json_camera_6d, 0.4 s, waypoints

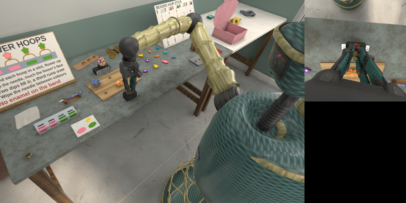R -118 -77 932, -7 68 73, -87 31 -38, 17. Base. Camera 706, 7 -69 -72
{"arm": {"position": [-0.118, -0.077, 0.932], "rotation": [0.487, 0.660, -0.572, -0.871, 0.312, -0.381], "gripper": 0.017}, "base": [0.000, 0.000, 0.000]}

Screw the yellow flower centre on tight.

{"arm": {"position": [-0.118, -0.077, 0.933], "rotation": [0.973, 0.209, -0.094, -0.217, 0.705, -0.676], "gripper": 0.017}, "base": [0.000, 0.000, 0.000]}
